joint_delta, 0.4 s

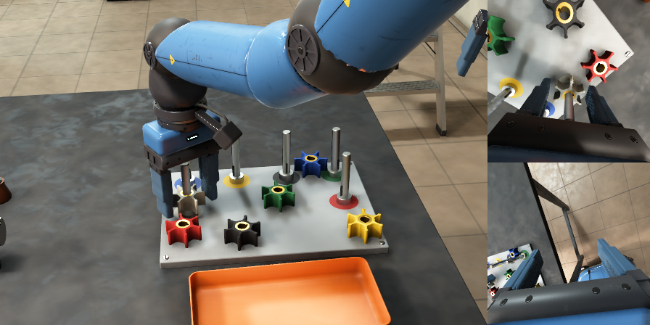R joints -20 18 92 0 -89 -144, 583 -37 171, 32 11 -94, -25 -95 -20, 94. L joints 23 33 44 0 -78 1, 572 423 36, 0 0 -100, -41 91 0, 62. Torso joints 781. Camera -226 497 571, 84 -16 -52, -21 -98 -3

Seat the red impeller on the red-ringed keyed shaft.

L510451653503400436500
